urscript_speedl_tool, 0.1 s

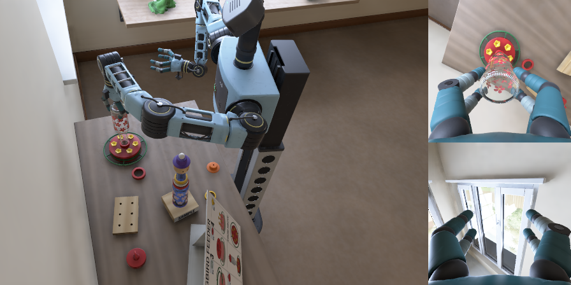R -183 976 1308, -96 0 26, -26 0 -96, 85, tips 18 -51 131, 19 51 131, -19 50 131, -19 -50 131. L -280 911 881, 0 100 0, 79 0 -62, 42, tips 19 29 130, 19 -30 131, -19 -30 131, -19 29 130. Base. Camera 1162, 8 77 63, 99 -10 0

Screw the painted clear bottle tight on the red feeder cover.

speedl(in_tool([0.000, 0.000, 0.000, 0.00, 0.00, 0.00]), a=5) # right
rq_move(61) # right
set_thumb([0.000, 0.000, 0.000]) # right
set_index([0.000, 0.000, 0.000]) # right
set_middle([0.000, 0.000, 0.000]) # right
set_ring([0.000, 0.000, 0.000]) # right
speedl(in_tool([-0.001, -0.001, -0.024, 0.00, 0.00, 0.00]), a=5) # left
rq_move(192) # left
set_thumb([0.000, 0.026, 0.015]) # left
set_index([0.000, -0.043, 0.029]) # left
set_middle([0.000, -0.048, 0.033]) # left
set_ring([0.000, 0.043, 0.033]) # left
set_base([0.000, 0.000, 0.00])
